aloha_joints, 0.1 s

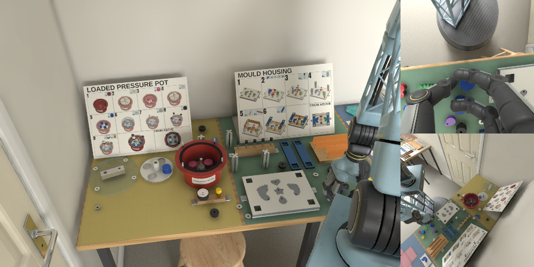R joints 78 38 3 140 1 8 -106, 169 -357 32, 1 11 -99, 87 49 6, 45, tips 0 -35 175, 30 -17 154, 0 33 178, -30 -21 143. Torso joints 559. Camera 137 536 974, 43 -64 -64, -85 -53 -4
[1.355, 0.662, 0.057, 2.443, 0.016, 0.139, -1.843, 0.29, 0.000, -0.035, 0.175, 0.030, -0.017, 0.154, 0.000, 0.033, 0.178, -0.030, -0.021, 0.143, 0.559]

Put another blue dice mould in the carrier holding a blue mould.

[1.355, 0.662, 0.057, 2.443, 0.016, 0.139, -1.843, 0.20, 0.000, -0.027, 0.176, 0.030, -0.019, 0.150, 0.000, 0.025, 0.178, -0.030, -0.021, 0.143, 0.559]
